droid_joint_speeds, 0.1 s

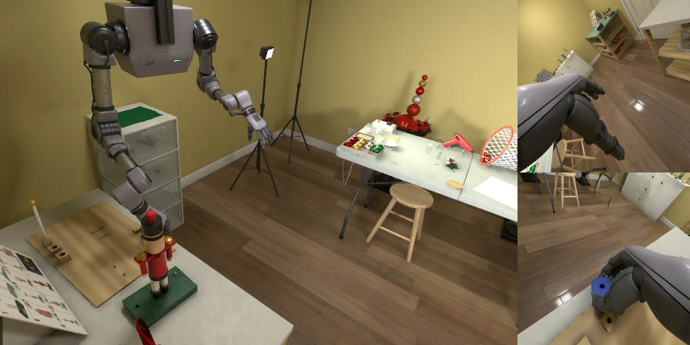R joints -3 6 81 35 -67 -44, 361 -235 33, -28 7 -96, 76 63 -17, 33, tips 15 22 124, 23 70 125, 5 70 125, -12 41 58, -27 38 53. L joints -38 22 132 0 -52 15, 306 344 240, 10 12 -99, -99 6 -9, 96, tips 15 12 123, 26 -105 124, 5 -106 125, -16 -106 122, -40 -102 103. Torso joints 774. Base. Camera 1290 -635 898, -60 61 -51, 68 73 7

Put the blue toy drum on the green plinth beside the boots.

[-0.34, 0.17, 0.78, 0.04, -0.08, 0.71, 0.81, 0.000, 0.000, 0.000, 0.000, 0.000, 0.000, 0.000, 0.000, 0.000, -0.001, 0.009, -0.016, 0.000, 0.000, 0.000, -0.01, -0.01, 0.00, 0.00, 0.00, -0.01, 0.00, 0.000, 0.000, 0.000, 0.000, 0.000, 0.000, 0.000, 0.000, 0.000, 0.000, 0.000, 0.000, 0.000, 0.000, 0.000, 0.000, 0.000, 0.000, 0.00]
